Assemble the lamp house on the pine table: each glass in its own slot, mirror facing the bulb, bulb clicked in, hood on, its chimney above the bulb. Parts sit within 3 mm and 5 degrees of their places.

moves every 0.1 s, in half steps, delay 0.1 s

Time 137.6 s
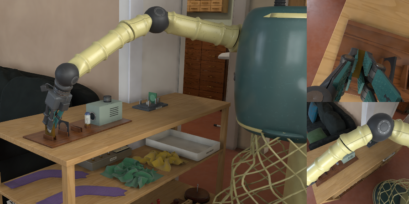C513 R403598577463589526557500582011e503496637

R530422550
R542432568
R551448577500500498500
R555458583
R556466587
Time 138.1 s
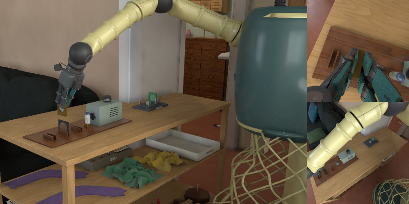C513 R413580593461589526557501582011e508474654

R556470591
R557476593
R557480593e539446577
R558482591e541450575
R560482592e543456578
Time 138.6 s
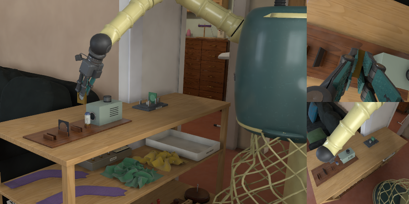C513 R430573620461589526557501582011e520455680

R559486594e545460578
R559488594e547464576
R560492592e549470576
R560494592500500498500e551474575
R559494594
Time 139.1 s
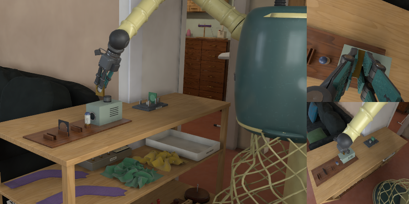C513 R446570645462589526556500583011e534445701

R560494592
R560496592
R558498591
R558500591
R560500590
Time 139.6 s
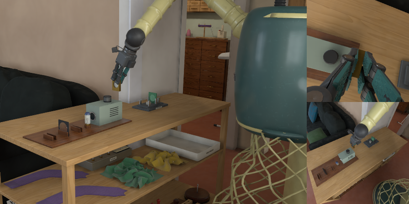C513 R461569671462589526556500583011e550441722

R560500590
R558502590
R558506590
R558508591
R558508590
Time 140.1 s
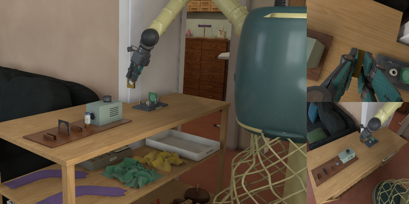C513 R476569693462589526556500583011e566441739

R558510590
R558512590
R558514590
R558518588500500498500
R556522587
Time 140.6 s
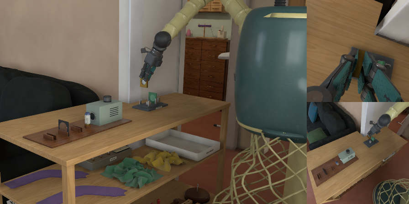C513 R492573718462589526556501583011e590447757

R554526585
R553530581
R544530568
R530528550
R517518528
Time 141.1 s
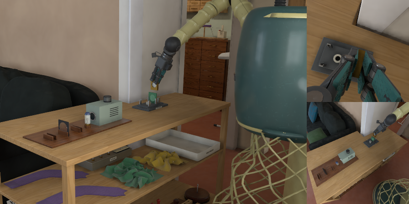C513 R506581741462589525556500583011e614459772

R507506511
hold
R500498498
hold
hold
hold
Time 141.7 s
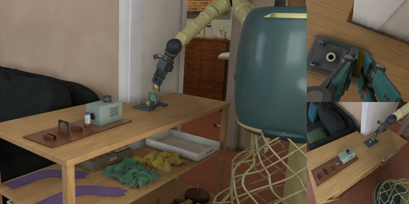C513 R507582742462589526556500583011e615460772

R498496500
hold
R498498498
hold
hold
R500518498
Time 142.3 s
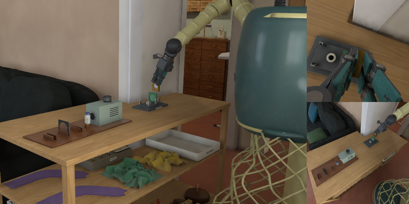C513 R506582742462589526556500583011e615460772

R500536496502502500500
R500540498
R500532498
R502524498
R502522498
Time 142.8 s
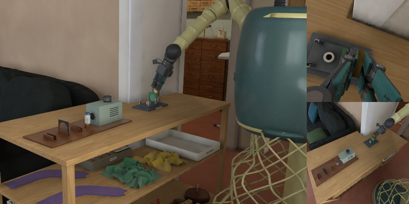C513 R506591742463589527557499582011e610465774

R500526500
R500532500
R500528500
R500520498
R500510498
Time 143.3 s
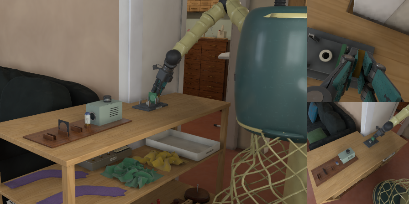C513 R506598742463589527557499582011e607470776

hold
R500502500
hold
R500502500500500500515
R500502500500500500506
hold
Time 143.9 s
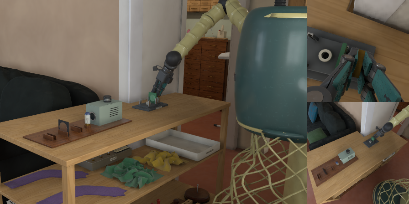C513 R506599742462588527557499582018e607471776

hold
hold
hold
hold
R500474498
R497448494
